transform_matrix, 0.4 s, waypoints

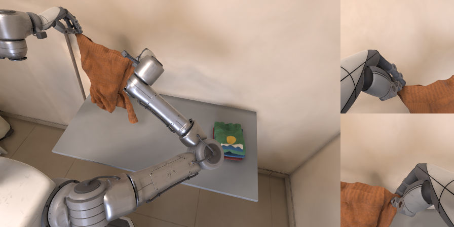R 647 -166 540, 24 66 -71, 97 -23 11, 0, tips 19 50 131, 18 64 136, 5 58 134, -11 55 132. L 649 63 653, 47 -21 -86, -85 14 -50, 0, tips 20 -55 130, 27 -59 136, 6 -59 136, -11 -51 132. Base. Camera -4 -466 1104, 60 13 -79, 23 -97 1
right matrix: 0.095 0.967 0.238 0.647 0.717 -0.232 0.657 -0.166 0.691 0.108 -0.715 0.540; gripper: 0.000; thumb: 0.019 0.050 0.131; index: 0.018 0.064 0.136; middle: 0.005 0.058 0.134; ring: -0.011 0.055 0.132
left matrix: -0.226 -0.854 0.469 0.649 -0.967 0.140 -0.211 0.063 0.115 -0.501 -0.858 0.653; gripper: 0.000; thumb: 0.020 -0.055 0.130; index: 0.027 -0.059 0.136; middle: 0.006 -0.059 0.136; ring: -0.011 -0.051 0.132
base: 0.000 0.000 0.000

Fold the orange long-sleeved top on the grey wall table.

right matrix: -0.014 0.977 0.212 0.647 0.837 -0.105 0.537 -0.186 0.547 0.185 -0.817 0.576; thumb: 0.021 0.074 0.118; index: 0.022 0.040 0.126; middle: 0.006 0.050 0.130; ring: -0.011 0.054 0.132
left matrix: -0.214 -0.898 0.385 0.649 -0.968 0.143 -0.205 0.062 0.129 -0.417 -0.900 0.650; thumb: 0.022 -0.077 0.117; index: 0.021 -0.039 0.126; middle: 0.006 -0.047 0.130; ring: -0.011 -0.052 0.132
